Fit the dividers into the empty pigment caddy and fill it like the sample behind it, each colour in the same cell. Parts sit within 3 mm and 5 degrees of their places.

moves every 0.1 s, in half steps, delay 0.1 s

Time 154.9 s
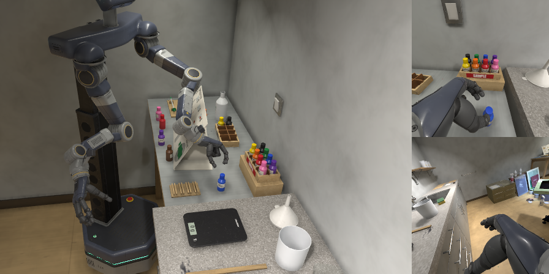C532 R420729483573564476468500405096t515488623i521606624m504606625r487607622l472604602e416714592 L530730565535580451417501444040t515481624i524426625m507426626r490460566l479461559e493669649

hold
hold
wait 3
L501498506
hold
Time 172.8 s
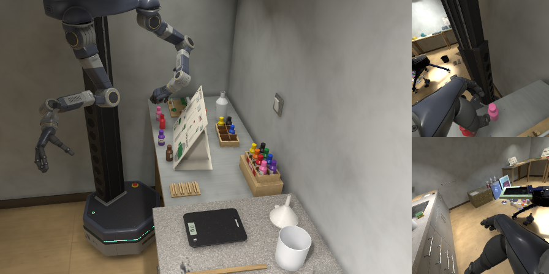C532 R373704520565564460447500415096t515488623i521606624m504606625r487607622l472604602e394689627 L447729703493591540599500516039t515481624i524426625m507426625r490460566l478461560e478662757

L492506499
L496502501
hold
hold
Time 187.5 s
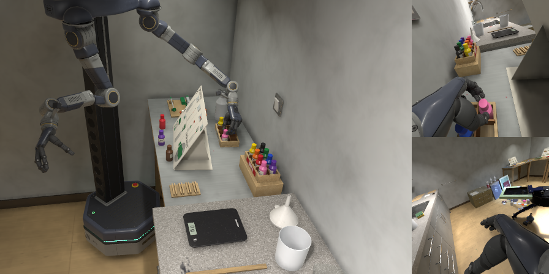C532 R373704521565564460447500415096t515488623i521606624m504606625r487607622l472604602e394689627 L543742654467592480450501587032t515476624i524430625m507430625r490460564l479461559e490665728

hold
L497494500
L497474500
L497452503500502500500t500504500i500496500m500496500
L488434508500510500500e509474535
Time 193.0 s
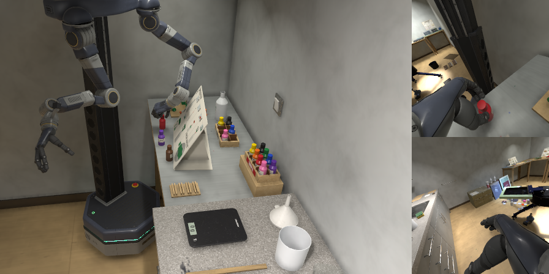C532 R373704520565564460447500415096t515488623i521606624m504606625r487607622l472604602e394689627 L452744687501594534600500496030t515475625i524430626m506430626r490460566l478461560e490664733

Lt500495500i500507500m500506500
L498500501t500496500i500507500m500505500
Lt500498500i500507500m500506500
Li500503499m500502499
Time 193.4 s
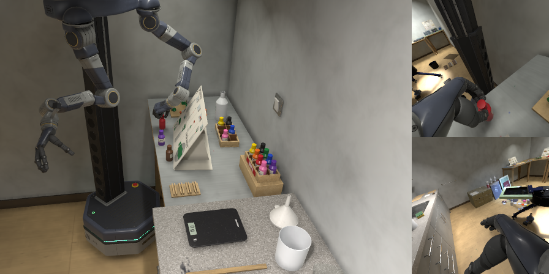C532 R373704520565564460447500415096t515488623i521606624m504606625r487607622l472604602e394689627 L453744687502594534600500496018t515471625i524438626m506437626r490460566l478461560e490664733

Lt500492497i499503498m500503498r500500499l500500499
Lt501485496i499504498m500504498r500500497l501500497
Lt501483495i499506498m500506497
Li499507498m500507497r500500497
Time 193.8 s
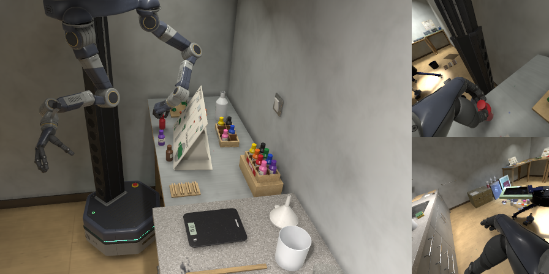C532 R373704520565564460447500415096t515488623i521606624m504606625r487607622l472604602e394689627 L453744687502594534600500496016t515470624i524440626m506438625r490460565l478461559e490664733

Lr500500497l501500497
Lt501486496m499508497
Lr500500497
Lr500500497l500500498
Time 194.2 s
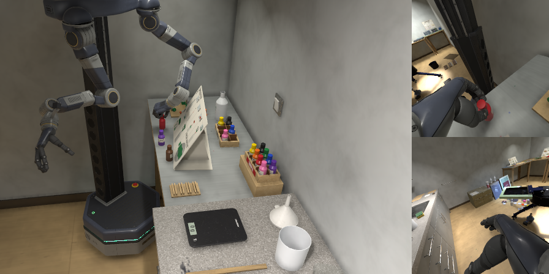C532 R373704520565564460447500415096t515488623i521606624m504606625r487607622l472604602e394689627 L453744687501594534600500496015t515469624i524440626m506438625r490460561l479461555e490664733

L498496501
L498480501
L503460500500496500500r500499498l500499498
L511442498500488500500
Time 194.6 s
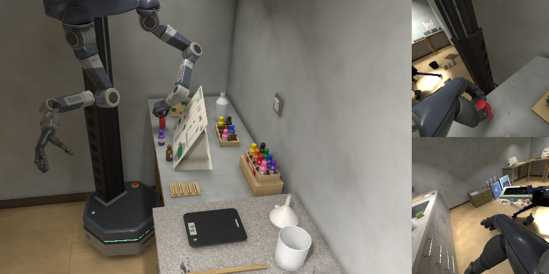C532 R373704520565564460447500415096t515488623i521606624m504606625r487607622l472604602e394689627 L453741687501594534600500496015t515469624i524440626m506438625r490461559l479461553e490664733

L520428496500480500500
L530418492497470500500i498507497r499499499l500499499
L536414490499466498500e506464546
L537416491499464498500e504462541
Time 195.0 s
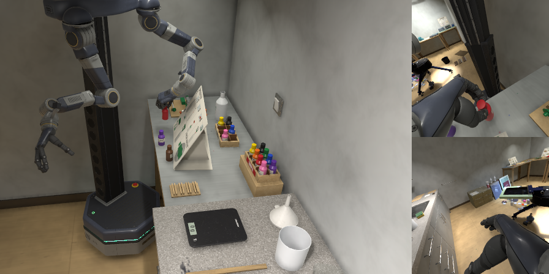C532 R373704520565564460447500415096t515488623i521606624m504606625r487607622l472604602e394689627 L458725685496594533599500514015t515469624i524440625m506438625r490459557l479459551e491658741

L537418491499464498500i499507498r500498499l500499499
L539418490499464498500
L540420488499464498500
L542422490499464498500e500470527
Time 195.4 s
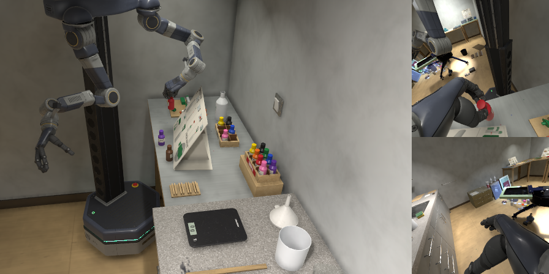C532 R373704521565564460447500415096t515488623i521606624m504606625r487607622l472604602e394689627 L466707683488595529591499540015t515469624i524440625m506438625r490458556l478458550e491651750

L546424489499464498500e501468526
L552424489500462500500e503468519
L556426491500464500500e503470516
L560428490500464500500e506468510
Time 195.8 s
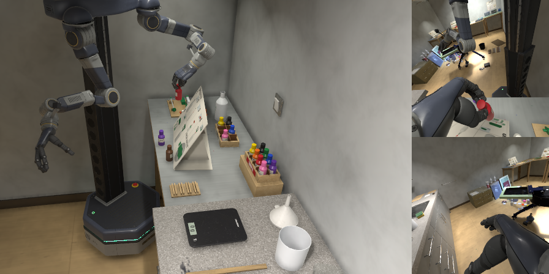C532 R373704521565564460447500415096t515488623i521606624m504606625r487607622l472604602e394689627 L477690680481595524577499564015t515469624i524440625m506438625r490457556l478458550e491644755

L566432490500464500500e508468506
L573434489500464500500e511466501
L579438489500464500500e513466497
L580450488501464502500e513470494
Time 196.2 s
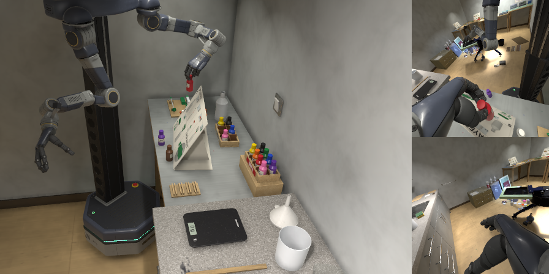C532 R373704521565564460447500415096t515488623i521606624m504606625r487607622l472604602e394689627 L493675677475595518556499583015t515469624i524440625m506438625r490457556l478458550e493637757

L580464488501464502500e513474491
L574484488498464501500
L566502490500464500500
L559520491500464500500
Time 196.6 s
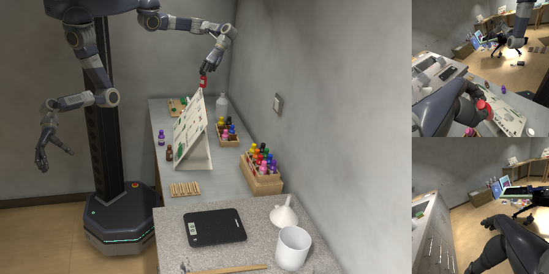C532 R373704521565564460447500415096t515488623i521606624m504606625r487607622l472604602e394689627 L510669674469595511532500595015t515469624i524440625m506438625r490457556l478458550e495632756

L553532491499464498500
L547546490499464498500e493518504
L543554491499464498500e491522502
L539564493499462498500e489530502
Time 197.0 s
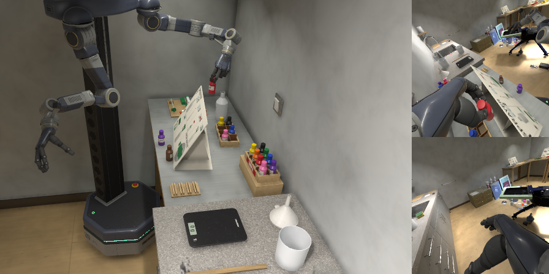C532 R373704521565564460447500415096t515488623i521606624m504606625r487607622l472604602e394689627 L522677672467595502505500600015t515469624i524440625m506438625r490457556l478458550e494636756

L535572491499462498500e486536502
L532578491499464498500e486540499
L532582491499464498500e485542495
L530584489499464498500e483542493
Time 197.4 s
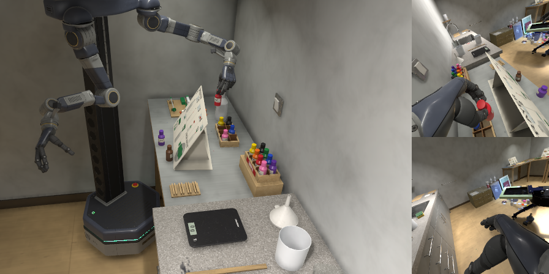C532 R373704521565564460447500415096t515488623i521606624m504606625r487607622l472604602e394689627 L530694669468594492477501597015t515469624i524440625m506438625r490457556l478458550e491643756

L529586491499464498500e484542490
L529588491499464498500e485542486
L529588491499464498500e487540482
L525582492499468498500
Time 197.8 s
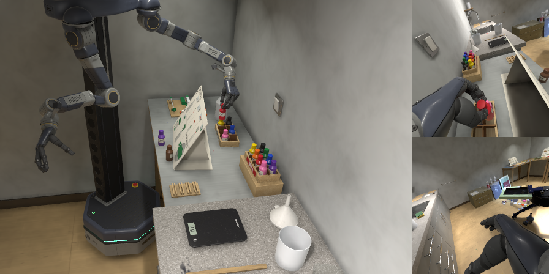C532 R373704521565564460447500415096t515488623i521606624m504606625r487607622l472604602e394689627 L537713667471594483452501588015t515469624i524440625m506438625r490457556l478458550e488652754

L517570493499474498500
L509550498500484497500
L502532499
L499516498
